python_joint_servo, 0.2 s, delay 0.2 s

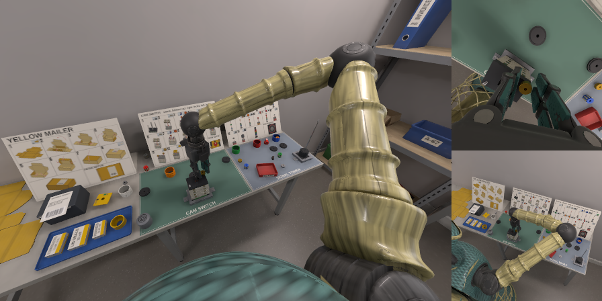R joints 121 38 59 125 -75 -69 -123, 578 -87 134, -1 0 -100, 35 -94 0, 31. Torso joints 542. Base. Camera 129 -31 638, 70 -27 -66, -36 -93 0
arm.servo_j([2.108, 0.666, 1.035, 2.180, -1.306, -1.196, -2.153])
arm.gripper.move(0.031)
torso.move(0.542)
base.move(0.000, 0.000, 0.000)

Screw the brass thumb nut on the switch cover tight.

arm.servo_j([2.090, 0.671, 1.054, 2.183, -1.318, -1.208, -2.368])
arm.gripper.move(0.020)
